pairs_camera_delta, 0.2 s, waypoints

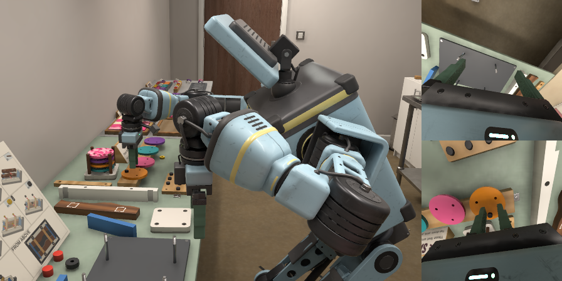R -268 79 1408, -2 95 32, -5 32 -95, 25. L -27 152 810, -1 95 31, 10 31 -94, 110. Base. Camera 604, 2 -95 -32

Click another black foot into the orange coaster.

R: position x=+87 y=+10 z=-37 rotation rx=-0.3 ry=-0.4 rz=-0.1 | L: position x=+0 y=+0 z=+0 rotation rx=+0.2 ry=-0.1 rz=+0.1 | base forward=+1 left=+1 turn_left=+0.0
